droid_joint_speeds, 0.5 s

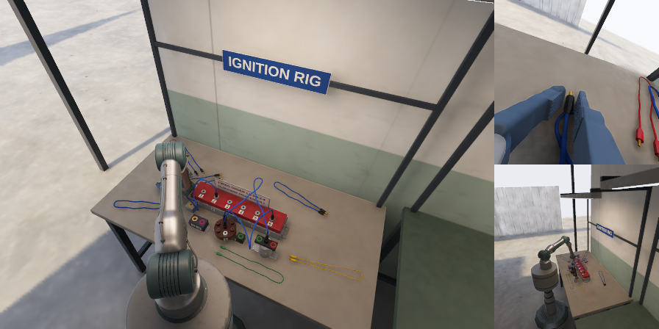R joints -13 71 93 131 50 7, 684 298 19, 51 72 -48, 84 -53 11, 20. Torso joints 266. Base. Camera -274 -226 1179, 70 4 -71, 7 -100 2

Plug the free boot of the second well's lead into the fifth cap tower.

[0.00, 0.00, 0.00, 0.01, 0.01, 0.00, 1.00, 0.000, 0.000, 0.000, 0.000]
